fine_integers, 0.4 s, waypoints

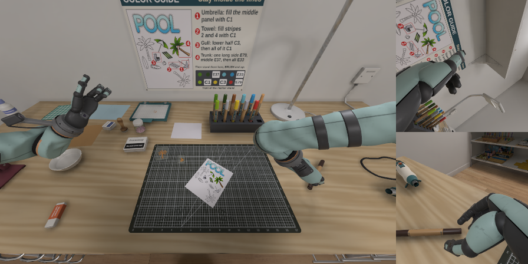R 480 -336 65, 37 -62 -70, -91 -37 -15, 19, tips 13 17 105, 13 61 106, 6 37 62. L 564 240 271, -23 -86 46, -97 18 -15, 0, tips 55 -80 67, 19 -57 83, 5 -59 87. Base. Head 0 23. Camera 275 1 430, 72 0 -69, 0 -100 0
47966,-33552,6474,21415,-15394,10252,1928,1250,1707,10464,1285,6127,10587,563,3662,6198,56443,24002,27074,6426,-10063,13151,0,5454,-7989,6672,1908,-5746,8263,451,-5948,8702,0,0,0,10,3998

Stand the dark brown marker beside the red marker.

46417,-35627,6239,21814,-12651,10150,1915,1260,1681,10465,1283,6134,10585,562,3663,6208,56467,24014,27045,6441,-10059,13144,0,5434,-7995,6680,1886,-5808,8272,452,-5978,8736,9,4,2,15,4001
